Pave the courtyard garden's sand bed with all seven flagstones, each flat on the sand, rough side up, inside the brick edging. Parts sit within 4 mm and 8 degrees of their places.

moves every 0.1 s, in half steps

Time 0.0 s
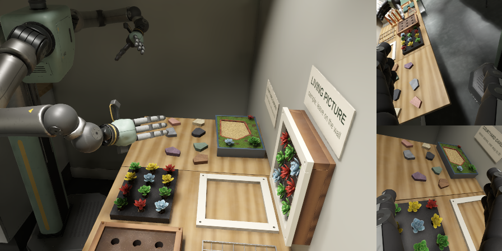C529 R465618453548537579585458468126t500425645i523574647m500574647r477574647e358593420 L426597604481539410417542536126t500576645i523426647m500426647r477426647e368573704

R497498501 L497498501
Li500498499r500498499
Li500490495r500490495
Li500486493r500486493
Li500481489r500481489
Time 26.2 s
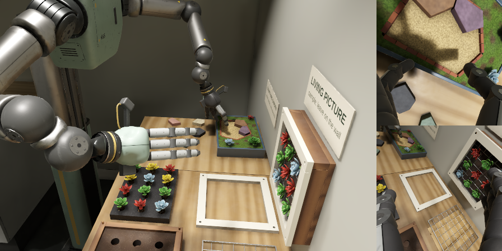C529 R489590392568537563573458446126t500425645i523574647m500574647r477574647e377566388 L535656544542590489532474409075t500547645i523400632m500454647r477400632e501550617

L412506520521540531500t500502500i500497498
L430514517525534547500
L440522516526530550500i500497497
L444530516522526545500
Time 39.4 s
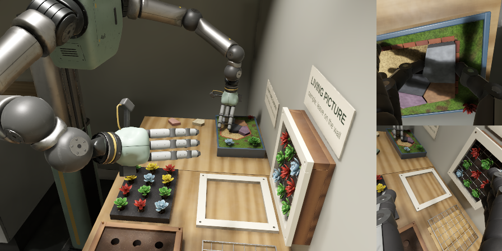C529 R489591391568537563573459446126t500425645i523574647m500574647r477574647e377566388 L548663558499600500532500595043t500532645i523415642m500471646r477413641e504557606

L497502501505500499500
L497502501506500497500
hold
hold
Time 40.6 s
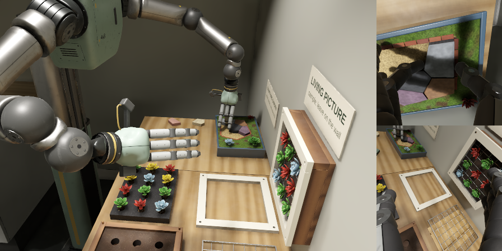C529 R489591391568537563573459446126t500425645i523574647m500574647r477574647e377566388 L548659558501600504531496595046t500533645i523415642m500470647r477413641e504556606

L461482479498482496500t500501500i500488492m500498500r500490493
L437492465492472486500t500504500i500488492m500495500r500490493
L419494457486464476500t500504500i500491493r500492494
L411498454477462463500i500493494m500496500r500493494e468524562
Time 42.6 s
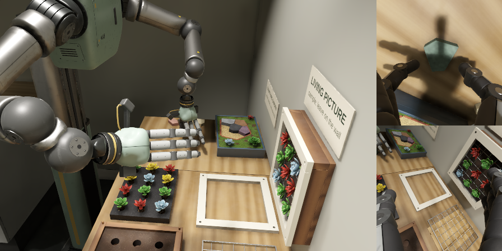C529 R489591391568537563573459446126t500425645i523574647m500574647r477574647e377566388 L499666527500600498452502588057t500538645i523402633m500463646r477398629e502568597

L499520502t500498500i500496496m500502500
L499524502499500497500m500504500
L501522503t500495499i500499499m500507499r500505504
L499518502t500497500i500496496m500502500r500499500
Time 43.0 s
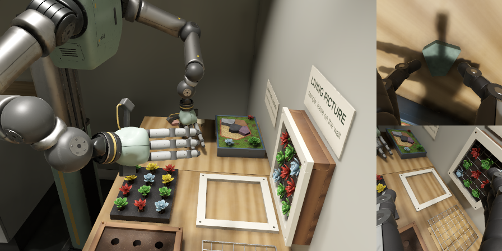C529 R489591391568537563573459446126t500425645i523574647m500574647r477574647e377567388 L499671527502600498452502588051t500536645i523402633m500467646r477399630e501570596

L497512501t500495500m500503500r500499499
L499508502t500496500m500504500
L499504502t500495500
Lt500495500m500504500
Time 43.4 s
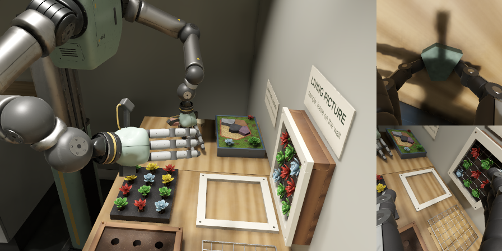C529 R489591391568537563573459446126t500425645i523574647m500574647r477574647e377566388 L499673527502600498452502588043t500532645i523403634m500471646r477398629e501571596

Lt500499500m500501500
Lt500497499i500497497m500506499r500503502
Lt500497499i500501500m500508498r500506505
Lt500495499i500502502r500506505
Li500502501m500507499r500506505
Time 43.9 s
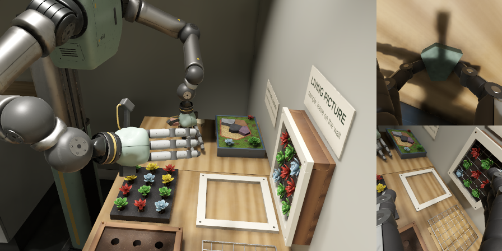C529 R489591391568537563573459446126t500425645i523574647m500574647r477574647e377566388 L499673527502600498452502588040t500530645i523406636m500473646r477403633e501571596

L499494502i500501500r500506505
L501476503500504500500i500501501r500507504
L506454501500510500500t500495499i500506504m500508498r500507504
L521442503500530500500
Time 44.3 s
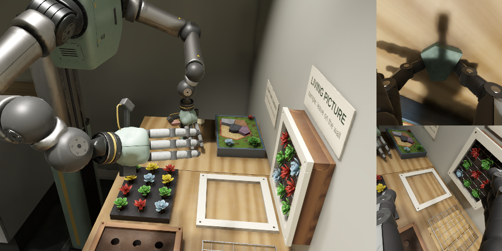C529 R489591391568537563573459446126t500425645i523574647m500574647r477574647e377566388 L500668527502600498455502589040t500530645i523407637m500473646r477411639e502569597

L533444503499550502500i500501500r500505503e519448499
L545454503502562501500
L549464503502568501500
L550476502500570500500
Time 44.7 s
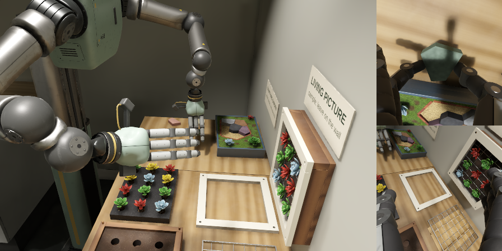C529 R489591391568537563573459446126t500425645i523574647m500574647r477574647e377566388 L509659527500600498497502600039t500530645i523414642m500473646r477415642e505559596

L548482501500570500500
L547488502500570500500
L549490503500570500500
L549494503500570500500e509472477
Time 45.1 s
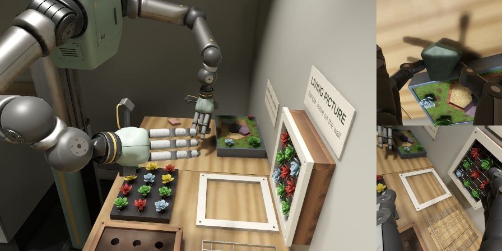C529 R489591391568537563573458446126t500425645i523574647m500574647r477574647e377566388 L520656527499600498547502588039t500530645i523413641m500473646r477416642e507553594

L549496503501570498500e508470475
L550498502501572498500
L548498501500572500500
L547498502500570500500
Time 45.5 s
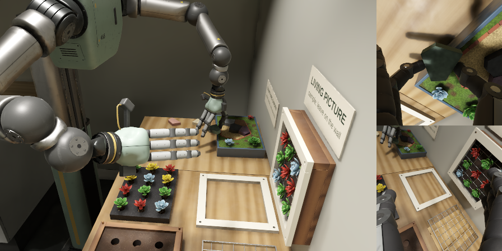C529 R489591391568537563573459446126t500425645i523574647m500574647r477574647e377567388 L531656527498600499585502552039t500530645i523413641m500473646r477416642e509548588

L549498503500570500500
L550498502500572500500
L547498502498570499500
L549498503499570497500
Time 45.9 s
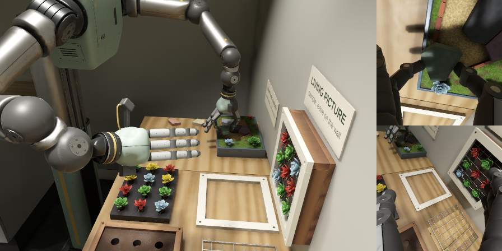C529 R489591391568537563573459446126t500425645i523574647m500574647r477574647e377567388 L542656527497600500600503502039t500530645i523413641m500473646r477416642e509545581

L547500502501570498500
L545502503501566498500
L538502502500556500500
L528504503500542500500
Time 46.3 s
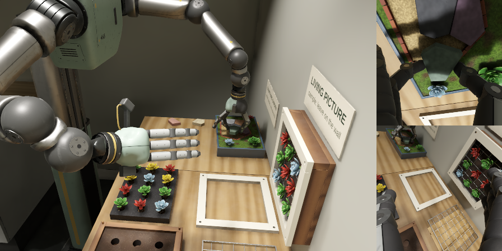C529 R489591391568537563573459446126t500425645i523574647m500574647r477574647e377567388 L551657527498600501590502456039t500530645i523413641m500473646r477416642e509544573

L519504504500530500500e495520476
L507502504499516497500
hold
L498498503500500500500
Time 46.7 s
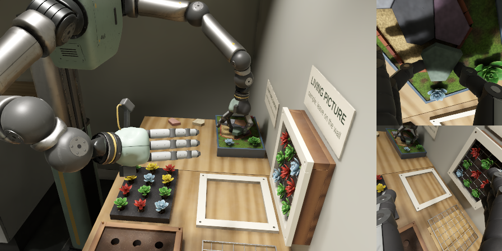C529 R489591391568537563573459446126t500425645i523574647m500574647r477574647e377567388 L554658527499600501583502444039t500530645i523413641m500473646r477416642e509545571

hold
hold
L496502502501500498500
L494506503502500497500
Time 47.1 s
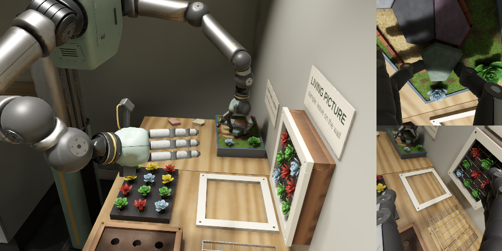C529 R489591391568537563573459446126t500425645i523574647m500574647r477574647e377567388 L554658527498600501583502444039t500530645i523413641m500473646r477416642e508546570

L494510503
L495510504
L499512506
L499510509
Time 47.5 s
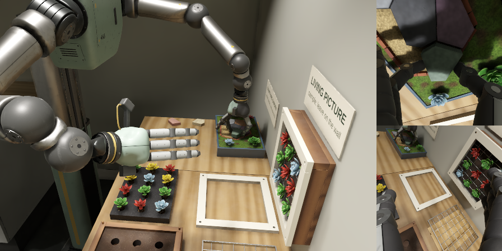C529 R489591391568537563573458446126t500425645i523574647m500574647r477574647e377567388 L554661528499600502583502444039t500530645i523413641m500473646r477416642e508547570

L499508506
L498506503
L497504501498500496500
L497502501497500494500
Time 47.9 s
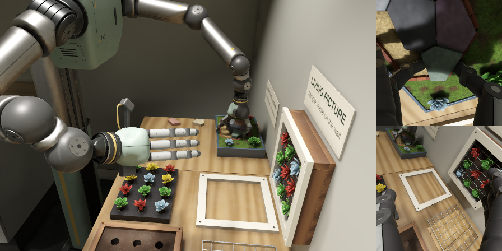C529 R489591391568537563573459446126t500425645i523574647m500574647r477574647e377567388 L554663528500600501583501444039t500530645i523413641m500473646r477416642e508549571

L498500503497500494500
L498500503496500495500
L498500503
hold
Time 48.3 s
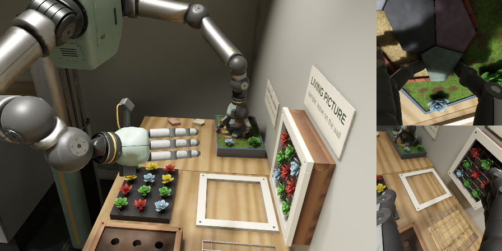C529 R489591391568537563573458446126t500425645i523574647m500574647r477574647e377567388 L554664528504600499583496444039t500530645i523413641m500473646r477416642e508548574

hold
hold
L496500502t500497499i500497498m500504499
Lt500501500i500499500m500501500
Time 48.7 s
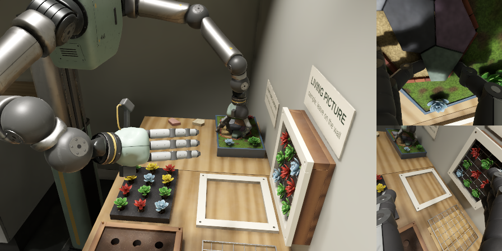C529 R489591391568537563573459446126t500425645i523574647m500574647r477574647e377567388 L554664528504600499583496444040t500530645i523413641m500473646r477416642e508548574

L498498503m500499500
L498492503t500501500
L499476502t500501500i500501500m500499500
L495462504i500500501m500498500r500499499
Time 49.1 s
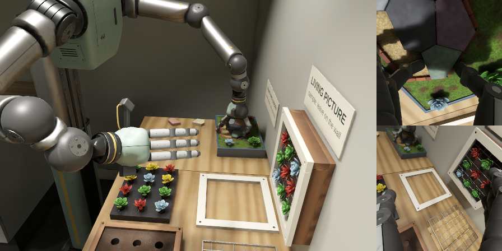C529 R489591391568537563573459446126t500425645i523574647m500574647r477574647e377567388 L554662528504600499583496444042t500531645i523413641m500472646r477416642e509547575

L483468518498502499500t500503500i500498499m500496500r500496498
L470480536499504497500t500501500i500490493m500498500r500490494
L452490558497506489500t500504500i500490492m500495500r500489493
L439494573494506478500t500507500i500493495m500493500r500488492
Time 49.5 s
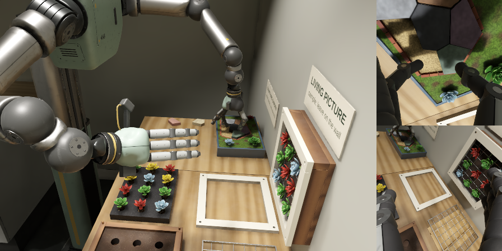C529 R489591391568537563573459446126t500425645i523574647m500574647r477574647e377567388 L548657535508600498581493442047t500533645i523407637m500468646r477408637e509541588

L430498580490506466500t500510500i500496497m500491500r500491493e477496642
L427498577489508456500i500496497m500493500r500494495e461514644
L420498581494506464500i500496496e450528636
L421498583502506480500i500496496r500498498e452520602
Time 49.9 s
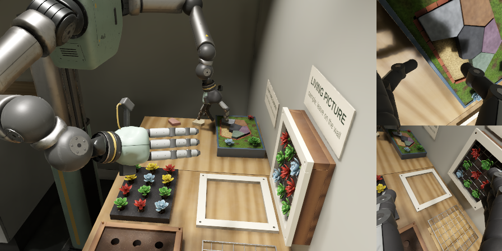C529 R489590392568537563573458446126t500425645i523574647m500574647r477574647e377567388 L534657551534594491573468439064t500542645i523403634m500460646r477399630e502543618

L429506581510506511500
L439512573515506541500i500494495
L446520568515506553500
L453530560511504548500i500494494
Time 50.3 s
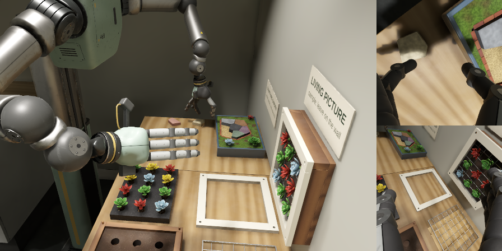C529 R489591391568537563573459446126t500425645i523574647m500574647r477574647e378566388 L520659568514599498574489434066t500543645i523400632m500459646r477398629e497542627

L464536546507504532500i500497497e495526504
L477536528503502515500i500498498e495536501
L489524515501500505500i500498498
L497510505
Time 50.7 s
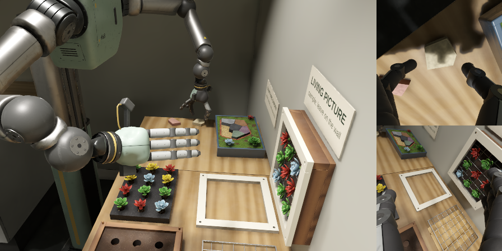C529 R489591391568537563573458446126t500425645i523574647m500574647r477574647e377566388 L514666574498600501574502433066t500543645i523400631m500459646r477398629e496547628

Li500496497
hold
Li500498498
hold
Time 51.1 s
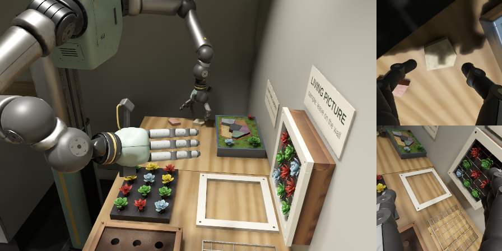C529 R489591391568537563573459446126t500425645i523574647m500574647r477574647e377566388 L514667574498600502574502433066t500543645i523397629m500459646r477398629e496547627

hold
hold
hold
L499510502
L502520501t500498500m500502500
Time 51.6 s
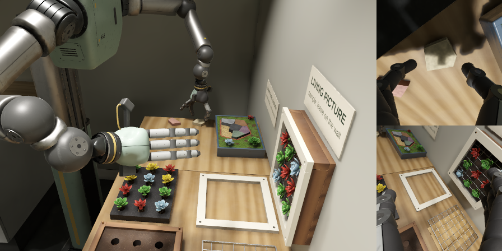C529 R489591391568537563573459446126t500425645i523574647m500574647r477574647e377566388 L514667574498600502574502433066t500543645i523398629m500459646r477398629e496547627

L499524502500502500500t500497500m500504500r500500501
L499524502t500495500i500505504m500507500r500504504
L498520503t500498500i500499500m500502500r500501500
L498514503t500495500i500499499m500503500
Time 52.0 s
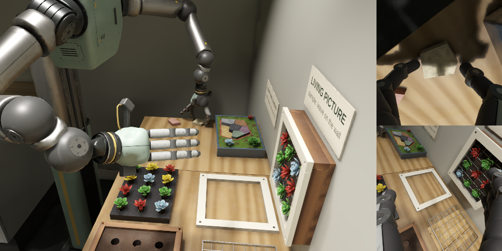C529 R489591391568537563573459446126t500425645i523574647m500574647r477574647e377566388 L515673574498600502573502432058t500540645i523400631m500464646r477400631e497550626

L498508503t500495500m500505500
L499504502
Lt500495500m500504500
Lt500499500m500502500
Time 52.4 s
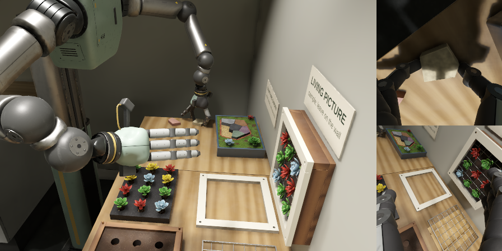C529 R489591391568537563573459446126t500425645i523574647m500574647r477574647e377566388 L514674574498600502573502432051t500535645i523398629m500467647r477402633e497551625

Lt500496500i500503502m500507499r500497498
Lt500496499i500506505m500508498r500501500
Lt500495499i500506505m500509498r500503502
Lt500495499i500506505r500506504
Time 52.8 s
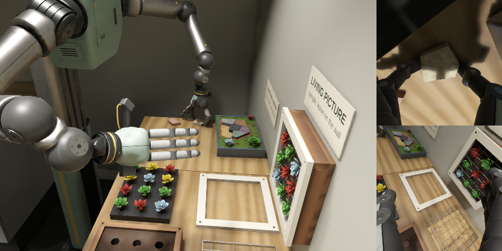C529 R489591391568537563573459446126t500425645i523574647m500574647r477574647e377566388 L514674574498600502573502432049t500535645i523403634m500468646r477404634e497551625

L497496501i500506505m500508499r500507505
L498478499500498500500i500507504r500507504
L503456495500492500500i500507504r500507504
L511440481500476500500i500505503r500506504
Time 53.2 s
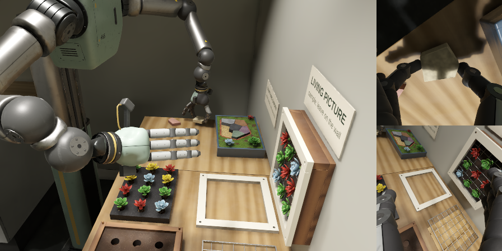C529 R489591391568537563573458446126t500425645i523574647m500574647r477574647e377566388 L515668573498600502577502436049t500535645i523412639m500468646r477412640e497549626

L519434465500458500500i500505503
L527446451500444500500
L532462442500436500500
L534476439500434500500
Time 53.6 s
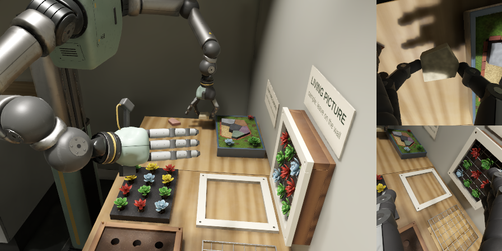C529 R489591391568537563573459446126t500425645i523574647m500574647r477574647e377566388 L521658561498600501596502473049t500535645i523416642m500468646r477415642e500546621

L533486440500434500500e525508443
L532494442500432500500e522508443
L531496439501432498500
L530498441501434498500
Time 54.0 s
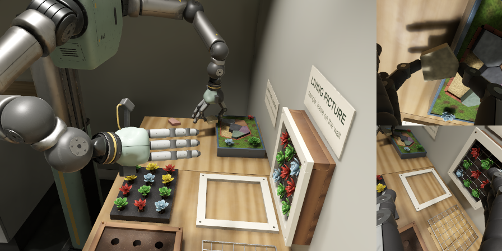C529 R489591391568537563573458446126t500425645i523574647m500574647r477574647e377566388 L529657548497600501597502523049t500535645i523416642m500468646r477415642e504549609

L533498440498434499500
L534500441498432499500
L532500442499434497500
L529502447501440498500
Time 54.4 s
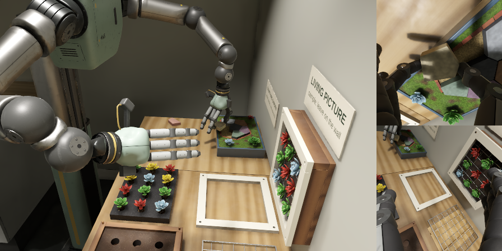C529 R489591391568537563573459446126t500425645i523574647m500574647r477574647e377566388 L536657535498600499575502566049t500535645i523416642m500468646r477415642e507554597

L524504456500448500500
L518504466498460499500
L509506480498474499500
L505502491498486499500
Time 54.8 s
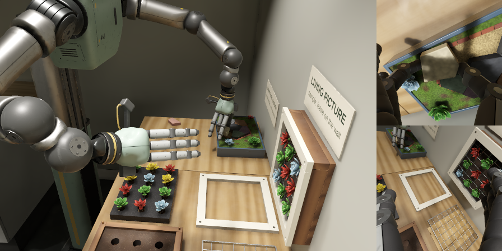C529 R489591391568537563573459446126t500425645i523574647m500574647r477574647e377567388 L540659528498600499555502584049t500535645i523416642m500468646r477415642e507557588

hold
hold
hold
L499508502
